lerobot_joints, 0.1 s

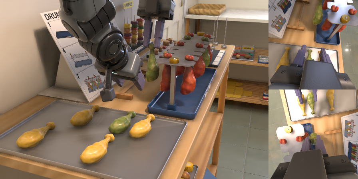R joints 62 31 -107 113 -48 -26 63, 284 -22 188, -4 34 -94, 99 10 0, 21. L joints 40 57 -105 103 -8 5 26, 271 132 122, 7 -74 -67, -100 -7 -4, 45. Torso joints 712. Base. Camera -89 808 397, 43 -83 -36, -89 -46 0
{"right_j1.pos": 62.4, "right_j2.pos": 30.7, "right_j3.pos": -106.9, "right_j4.pos": 112.9, "right_j5.pos": -48.3, "right_j6.pos": -26.1, "right_j7.pos": 63.2, "right_grip.pos": 22, "left_j1.pos": 39.9, "left_j2.pos": 57.0, "left_j3.pos": -105.3, "left_j4.pos": 102.9, "left_j5.pos": -7.5, "left_j6.pos": 5.3, "left_j7.pos": 26.0, "left_grip.pos": 48, "t1.pos": 712.1, "forward.pos": 0.0, "left.pos": 0.0, "turn_left.pos": 0.0}

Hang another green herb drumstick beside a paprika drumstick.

{"right_j1.pos": 62.5, "right_j2.pos": 36.9, "right_j3.pos": -107.6, "right_j4.pos": 114.2, "right_j5.pos": -46.2, "right_j6.pos": -24.5, "right_j7.pos": 58.0, "right_grip.pos": 17, "left_j1.pos": 45.0, "left_j2.pos": 53.2, "left_j3.pos": -105.9, "left_j4.pos": 107.0, "left_j5.pos": -19.7, "left_j6.pos": -14.0, "left_j7.pos": 33.3, "left_grip.pos": 48, "t1.pos": 711.8, "forward.pos": -0.1, "left.pos": -0.2, "turn_left.pos": 0.0}
